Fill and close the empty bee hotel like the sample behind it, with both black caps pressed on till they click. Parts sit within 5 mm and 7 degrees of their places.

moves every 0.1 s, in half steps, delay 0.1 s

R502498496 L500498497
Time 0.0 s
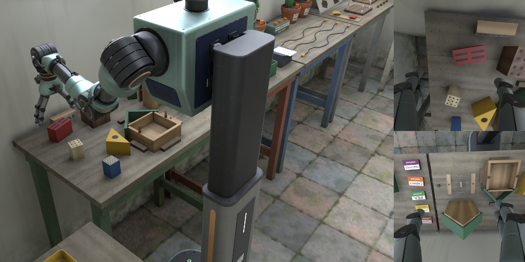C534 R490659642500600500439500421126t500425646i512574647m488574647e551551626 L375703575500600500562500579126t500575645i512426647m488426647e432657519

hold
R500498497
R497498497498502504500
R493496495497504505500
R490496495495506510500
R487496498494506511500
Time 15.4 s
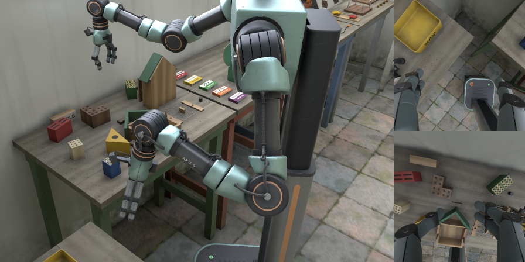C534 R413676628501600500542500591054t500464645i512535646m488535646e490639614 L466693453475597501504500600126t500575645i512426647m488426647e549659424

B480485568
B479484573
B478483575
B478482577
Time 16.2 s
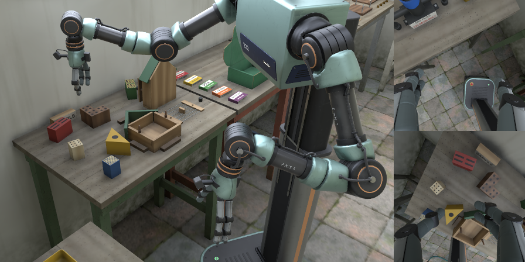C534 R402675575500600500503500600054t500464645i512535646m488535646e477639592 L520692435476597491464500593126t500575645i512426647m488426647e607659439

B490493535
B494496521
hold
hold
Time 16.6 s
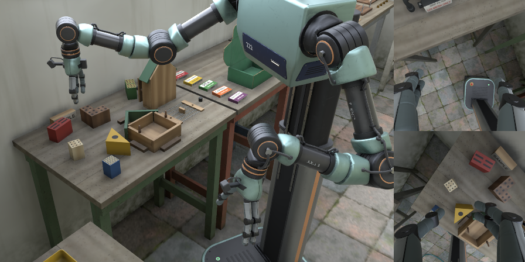C534 R402675562500600500494500600054t500464645i512535646m488535646e475638585 L532692434477597489455500590126t500575645i512426647m488426647e621659448

hold
hold
hold
R511502525
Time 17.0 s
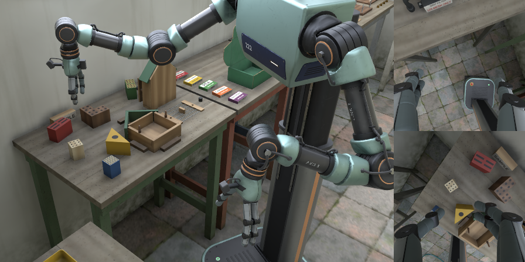C534 R402675562500600500494500600054t500464645i512535646m488535646e475639585 L532692434477597489456500590126t500575645i512426647m488426647e621659448

R515508551498504501500
R521516582498512501500
R530522607500522500500
R534524619500534500500
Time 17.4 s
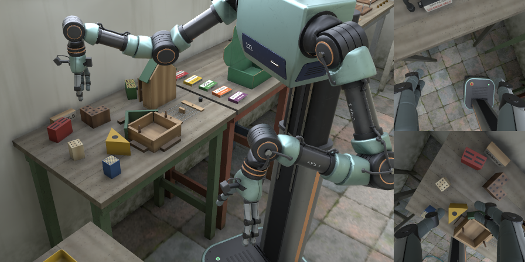C534 R405678574499600500499500600054t500464645i512535646m488535646e478642593 L532692434477597489456500590126t500575645i512426647m488426647e621659448

R534524619500542500500
R535524616500546500500
R534524611500548500500
R534524611500548500500
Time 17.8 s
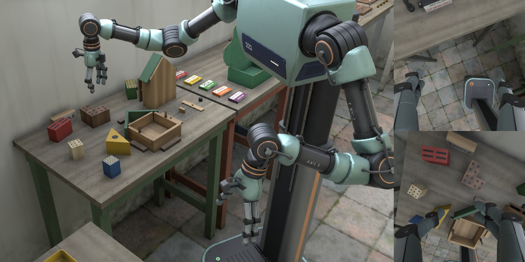C534 R412683599499600500529500596054t500464645i512535646m488535646e486646617 L532692434477597489456500590126t500575645i512426647m488426647e621659448

R532522613499548498500
R535522616499550498500
R535524616500550500500
R535524613500548500500
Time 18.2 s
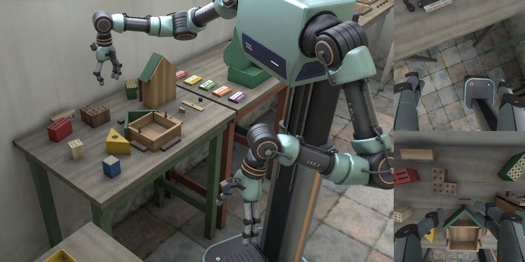C534 R419689623500600500561500579055t500464645i512535646m488535646e495638640 L532692434477597489456500590126t500575645i512426647m488426647e621659448

R534522611500548500500
R533522614502548499500
R534524611500546500500
R535526616500546500500
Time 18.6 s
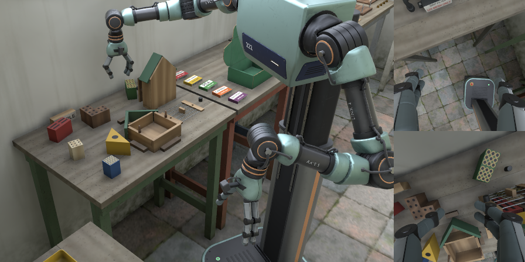C534 R425694646500600500584500554055t500464645i512535646m488535646e502624655 L532692434477597489456500590126t500575645i512426647m488426647e621659448

R535528616500544500500
R534538611500534500500
R530548598501522502500
R521552564
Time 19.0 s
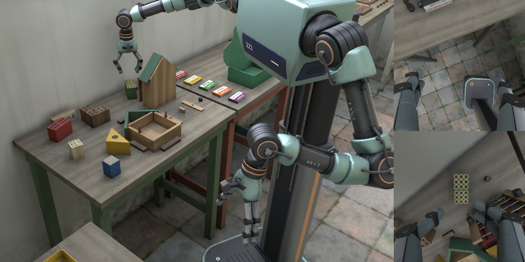C534 R431702670500600499596500529055t500464645i512535646m488535646e505614661 L532692434477597489456500590126t500575645i512426647m488426647e621659448

R512546529
R505528506502500499500
R503508500
hold
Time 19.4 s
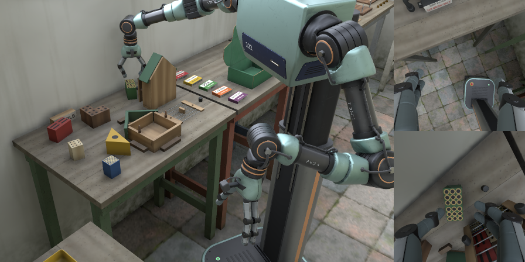C534 R433710676500600500597500526055t500464645i512535646m488535646e506623658 L532692434477597489456500590126t500575645i512426647m488426647e621659448

hold
hold
hold
hold
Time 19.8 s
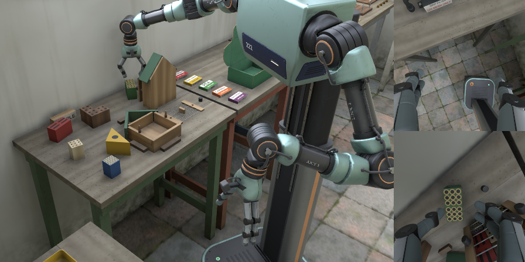C534 R433710676500600500597500526055t500464645i512535646m488535646e506624657 L532692434477597489456500590126t500575645i512426647m488426647e621659448

hold
R502496496
hold
R503496497
hold
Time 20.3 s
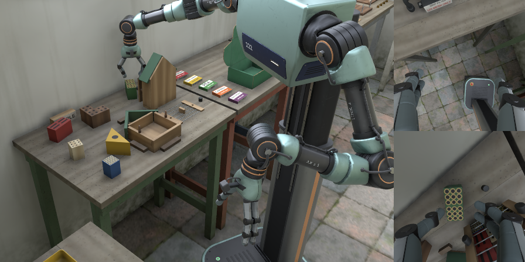C534 R433710676500600500597500526055t500464645i512535646m488535646e506624657 L532692434477597489456500590126t500575645i512426647m488426647e621659448

hold
R493502495
R485508489500498500500
R487514488
